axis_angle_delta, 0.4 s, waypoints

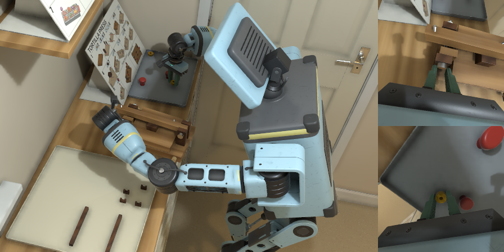R 477 -422 34, 0 -1 -100, 87 -49 1, 26. L 612 -42 74, -9 -61 -79, -99 15 0, 20. Base. Camera 266 1184 1380, 5 -71 -71, -98 -17 10

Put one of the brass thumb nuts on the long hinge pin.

right position: 2.8 5.2 3.7; rotation: 0.96 -0.18 0.22 22.8; gripper: 0.0
left position: 0.0 0.0 -0.1; rotation: -0.22 0.70 -0.68 0.5; gripper: 0.0
base: 0.0 0.0 0.0
